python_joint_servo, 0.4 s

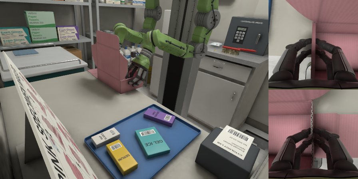R joints -16 -24 38 93 146 100 -107, 479 -97 907, 40 6 -91, 4 -100 -5, 0, tips 19 -8 146, 18 5 145, -18 7 146, -18 -6 146. L joints -16 -20 18 113 143 91 -101, 484 128 928, 57 1 -82, 2 -100 0, 4, tips 18 10 146, 18 -9 146, -18 -10 146, -18 10 146. Torso joints 803. Base. Camera 968 709 1279, -59 -67 -46, -77 64 5
right.servo_j([-0.278, -0.423, 0.669, 1.624, 2.552, 1.754, -1.868])
right.gripper.move(0.000)
right.move_thumb(0.019, -0.008, 0.146)
right.move_index(0.018, 0.005, 0.145)
right.move_middle(-0.018, 0.007, 0.146)
right.move_ring(-0.018, -0.006, 0.146)
left.servo_j([-0.273, -0.355, 0.310, 1.970, 2.497, 1.597, -1.759])
left.gripper.move(0.004)
left.move_thumb(0.018, 0.010, 0.146)
left.move_index(0.018, -0.009, 0.146)
left.move_middle(-0.018, -0.010, 0.146)
left.move_ring(-0.018, 0.010, 0.146)
torso.move(0.803)
base.move(0.000, 0.000, 0.000)

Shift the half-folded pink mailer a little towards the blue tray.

right.servo_j([-0.380, -0.396, 0.663, 1.603, 2.497, 1.765, -1.755])
right.move_thumb(0.019, 0.009, 0.137)
right.move_index(0.017, -0.017, 0.133)
right.move_middle(-0.019, -0.015, 0.134)
right.move_ring(-0.019, 0.016, 0.134)
left.servo_j([-0.154, -0.372, 0.313, 1.982, 2.584, 1.573, -1.879])
left.gripper.move(0.001)
left.move_thumb(0.018, -0.004, 0.138)
left.move_index(0.018, 0.012, 0.134)
left.move_middle(-0.018, 0.014, 0.133)
left.move_ring(-0.018, -0.015, 0.133)
